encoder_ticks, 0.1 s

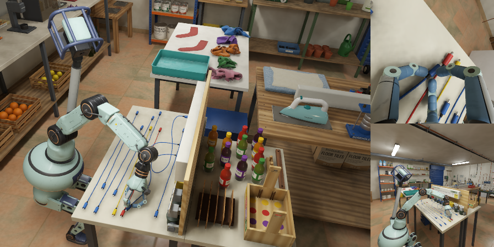R joints 25 25 76 -30 67 158, 480 -361 8, -20 -52 -83, -95 -9 29, 20, tips 0 -18 133, 15 9 132, -15 9 132. Torso joints 30. Base. Camera 792 -1214 1165, -9 79 -60, 98 17 8
2334,2334,2910,1701,2813,3845,20,0,-18,133,15,9,132,-15,9,132,30,0,0,2048

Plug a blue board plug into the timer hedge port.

2333,2338,2912,1700,2808,3849,20,0,-18,133,15,9,133,-15,9,133,30,0,0,2048
